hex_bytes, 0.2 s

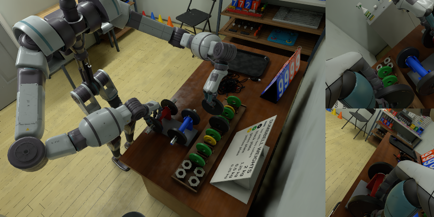R -139 943 746, 2 100 3, 59 -3 81, 27, tips 22 34 153, 30 82 155, 6 82 154. L 187 822 745, 15 98 -10, 58 0 82, 9, tips 23 -36 153, 30 -66 154, 12 -66 155. Base. Camera 1090, -7 75 65, 100 9 0

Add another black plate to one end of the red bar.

802805739800800800BE47FF7E58008008257F38018188019F88E778F800800800FFF800800800800800800800800800800800800
